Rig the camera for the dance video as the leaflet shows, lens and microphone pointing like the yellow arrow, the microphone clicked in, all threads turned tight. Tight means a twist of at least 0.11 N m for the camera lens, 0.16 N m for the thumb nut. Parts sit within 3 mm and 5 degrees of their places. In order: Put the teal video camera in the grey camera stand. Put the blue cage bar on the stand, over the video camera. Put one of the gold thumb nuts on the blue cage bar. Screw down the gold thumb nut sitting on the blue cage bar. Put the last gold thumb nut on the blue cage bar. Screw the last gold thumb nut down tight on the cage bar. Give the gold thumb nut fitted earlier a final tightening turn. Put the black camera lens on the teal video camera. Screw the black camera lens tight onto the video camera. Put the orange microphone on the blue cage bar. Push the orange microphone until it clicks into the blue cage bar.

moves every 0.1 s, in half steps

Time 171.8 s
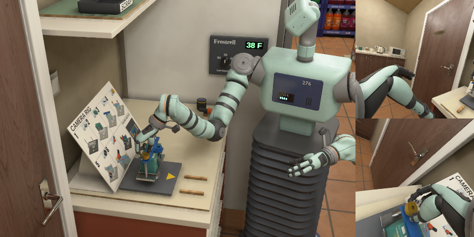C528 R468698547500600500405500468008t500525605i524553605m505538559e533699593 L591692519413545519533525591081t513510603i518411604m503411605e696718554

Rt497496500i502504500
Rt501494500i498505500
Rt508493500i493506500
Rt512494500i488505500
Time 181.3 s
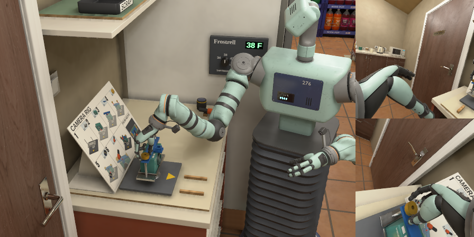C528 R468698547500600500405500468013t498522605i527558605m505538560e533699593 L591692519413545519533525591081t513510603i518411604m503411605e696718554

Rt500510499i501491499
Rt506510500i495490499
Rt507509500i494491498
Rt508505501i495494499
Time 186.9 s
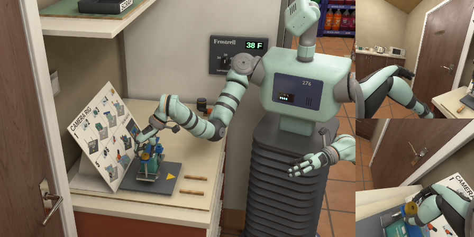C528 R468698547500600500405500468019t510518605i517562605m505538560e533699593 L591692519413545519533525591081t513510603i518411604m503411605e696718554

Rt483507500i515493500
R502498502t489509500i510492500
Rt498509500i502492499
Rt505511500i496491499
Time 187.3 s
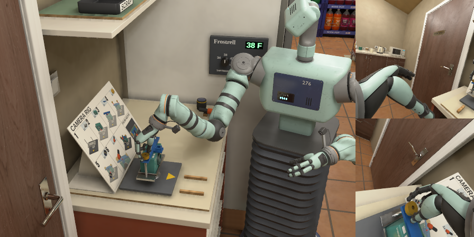C528 R468698547500600500405500468007t497526605i528553605m505538560e533699593 L591692519413545519533525591081t513510603i518411604m503411605e696718554

Rt507510500i494491498
Rt508506500i496494499
Rt508505500i496495499
Rt509504499i495496498
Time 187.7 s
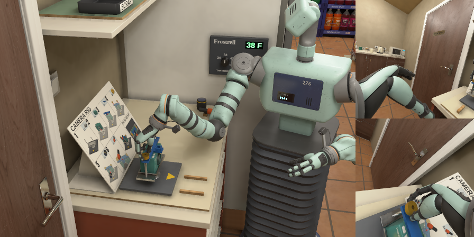C528 R468698547500600500405500468005t500527605i526552605m505538560e533699593 L591692519413545519533525591081t513510603i518411604m503411605e696718554

Rt509504499i493496498
Rt511504499i493496498
Rt511505498i492496498
Rt512506498i493495498
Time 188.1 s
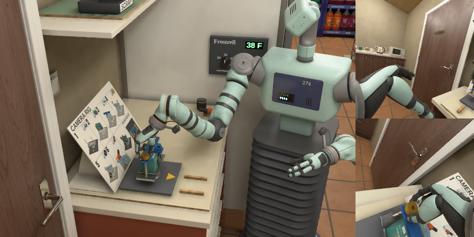C528 R468698547500600500405500468012t506522605i518556605m505538560e533699593 L591692519413545519533525591081t513510603i518411604m503411605e696718554

Rt511508498i494494498
hold
Rt504499500i497502500
Rt503496500i499505500
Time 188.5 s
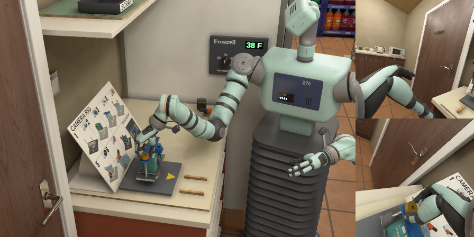C528 R468698547500600500405500468015t513520605i512558605m505538560e533699594 L591692519413545519533525591081t513510603i518411604m503411605e696718554

Rt501496500
Rt495498500i505503500
Rt487501500i511499500
Rt483506500i515494500
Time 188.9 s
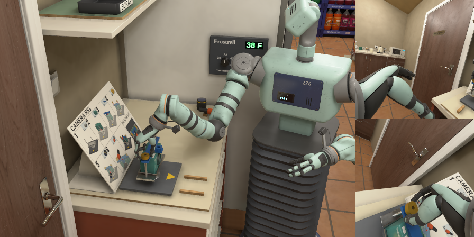C528 R468698547500600500405500468019t506518605i519561605m505538560e533699593 L591692519413545519533525591081t513510603i518411604m503411605e696718554

Rt487508499i513492500
Rt494509499i506492499
Rt503510500i499491499
Rt507510500i495491498
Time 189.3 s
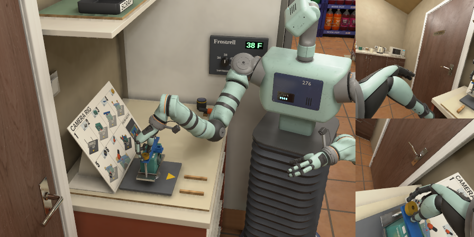C528 R468698547500600500405500468005t498527605i528552605m505538560e533699593 L591692519413545519533525591081t513510603i518411604m503411605e696718554

Rt508506500i495493499
Ri495495499
Rt508505499i495495498
Rt509504499i494496498
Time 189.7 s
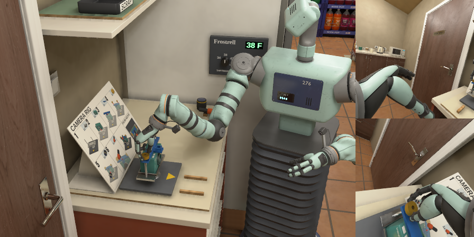C528 R468698547500600500405500468006t500526605i525553605m505538560e533699593 L591692519413545519533525591081t513510603i518411604m503411605e696718554

Rt510504499i493496498
Rt511505499i492496498
Rt512506498i493495498
Rt511508498i493494498
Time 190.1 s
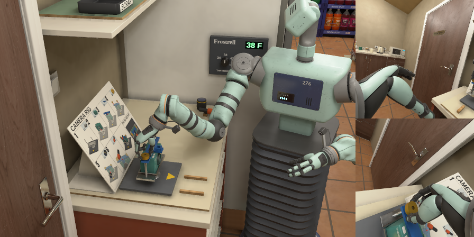C528 R468698547500600500405500468013t507522605i517557605m505538560e533699593 L591692519413545519533525591081t513510603i518411604m503411605e696718554

Rt510509498
Rt506500500i497501500
Rt504498500i499503500
Rt502496500i499505500
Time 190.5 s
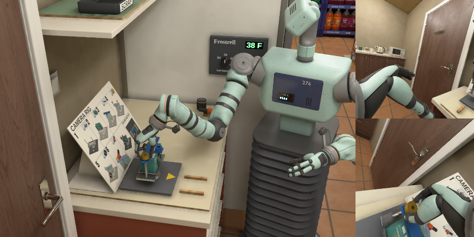C528 R468698547500600500405500468016t514520605i513560605m505538560e533699593 L591692519413545519533525591081t513510603i518411604m503411605e696718554

Rt497497500i502503500
Rt490499500i509501500
Rt484504500i514496500
Rt484508499i515493500
